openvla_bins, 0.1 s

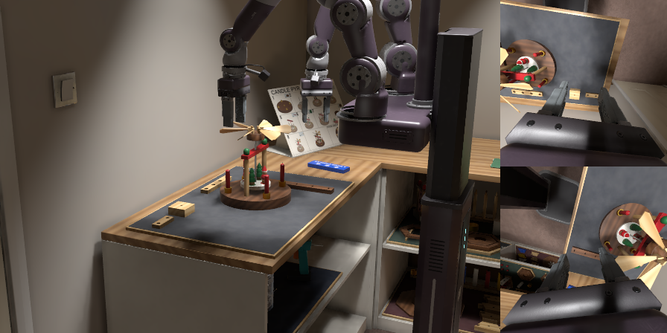R 204 -153 2075, 0 96 28, -100 1 -4, 57. L -44 -130 1856, 0 96 29, -49 25 -84, 57. Base. Camera 728, 0 -96 -28

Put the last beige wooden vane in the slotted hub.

done
